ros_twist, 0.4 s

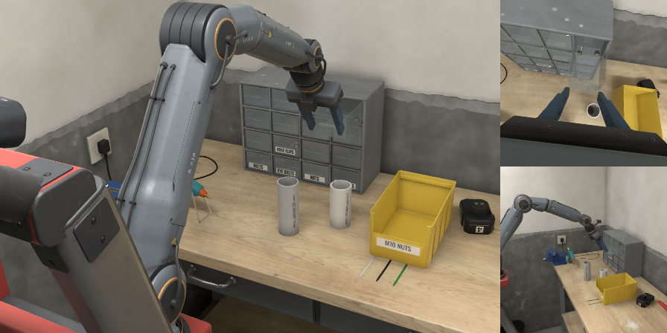R 807 5 267, 54 0 -84, 0 -100 0, 70. Camera -557 -566 894, 77 45 -45, 49 -87 -5

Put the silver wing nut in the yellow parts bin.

twist: {linear: {x: 0.005, y: -0.001, z: 0.095}, angular: {x: 0.01, y: 0.15, z: 0.00}}
gripper: {position: 0.030}
